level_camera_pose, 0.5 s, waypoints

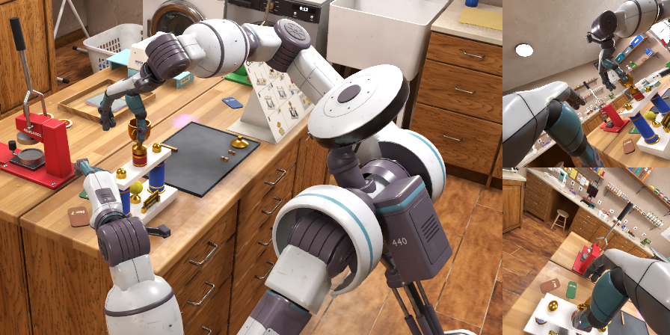R -257 812 1535, 0 100 0, -85 0 53, 84, tips 21 7 153, 34 110 155, 9 111 154. L -286 858 1270, -38 66 65, 33 75 -57, 119, tips 21 14 152, 30 -130 154, 6 -130 154. Base. Camera 1081, 4 51 86, 100 -8 0
R436703634500600500415500553084t500500500i500500500m500500500 L429715568462566565533575443119t500500500i500500500m500500500 B500500500

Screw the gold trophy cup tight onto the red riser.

R422703647500600500415500553096t500493500i500506500m500506500 L429714568462566564534575443119
